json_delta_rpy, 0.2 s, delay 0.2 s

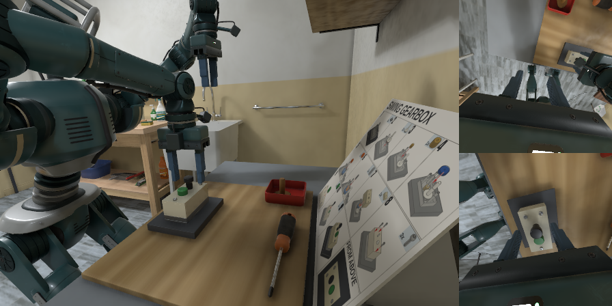R 428 -84 961, 1 -1 -100, 99 -16 1, 60. L 443 120 1180, 0 0 -100, -16 -99 0, 50. Base. Camera 641 -580 1159, -20 94 -26, 98 20 -6

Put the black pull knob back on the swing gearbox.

{"right": {"position": {"x": -1.8, "y": -3.1, "z": 19.4}}}
